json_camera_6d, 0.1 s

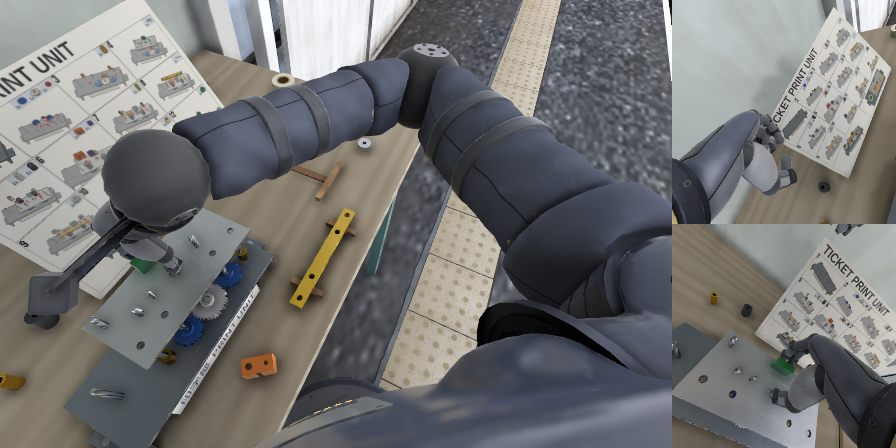R -237 47 430, 0 55 83, -90 -36 24, 38, tips 15 20 124, 24 73 125, 6 73 125, -10 42 56, -22 42 51. L -434 -44 309, 0 53 84, 49 74 -46, 11, tips 18 -29 106, 18 -65 108, 7 -44 74, -10 -40 66, -22 -39 60. Base. Head -25 57. Camera 1371, 0 -54 -84
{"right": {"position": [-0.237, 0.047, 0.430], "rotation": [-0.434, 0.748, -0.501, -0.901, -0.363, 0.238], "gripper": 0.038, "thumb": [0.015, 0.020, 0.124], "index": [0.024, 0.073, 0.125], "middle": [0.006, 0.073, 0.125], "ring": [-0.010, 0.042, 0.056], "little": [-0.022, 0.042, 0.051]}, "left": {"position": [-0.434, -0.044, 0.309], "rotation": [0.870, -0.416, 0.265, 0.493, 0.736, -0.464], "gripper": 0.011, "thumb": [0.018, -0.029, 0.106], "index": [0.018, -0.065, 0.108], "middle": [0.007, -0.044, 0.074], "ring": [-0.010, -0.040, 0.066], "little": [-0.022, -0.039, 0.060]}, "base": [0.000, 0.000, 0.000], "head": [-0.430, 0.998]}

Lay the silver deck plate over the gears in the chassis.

{"right": {"position": [-0.236, 0.050, 0.434], "rotation": [-0.434, 0.748, -0.502, -0.901, -0.362, 0.240], "gripper": 0.023, "thumb": [0.017, 0.044, 0.118], "index": [0.023, 0.060, 0.123], "middle": [0.005, 0.061, 0.122], "ring": [-0.011, 0.043, 0.055], "little": [-0.021, 0.042, 0.051]}, "left": {"position": [-0.434, -0.044, 0.309], "rotation": [0.870, -0.416, 0.266, 0.493, 0.736, -0.464], "gripper": 0.010, "thumb": [0.018, -0.029, 0.106], "index": [0.018, -0.065, 0.108], "middle": [0.007, -0.044, 0.074], "ring": [-0.010, -0.041, 0.065], "little": [-0.021, -0.039, 0.059]}, "base": [0.000, 0.000, 0.000], "head": [-0.430, 0.998]}
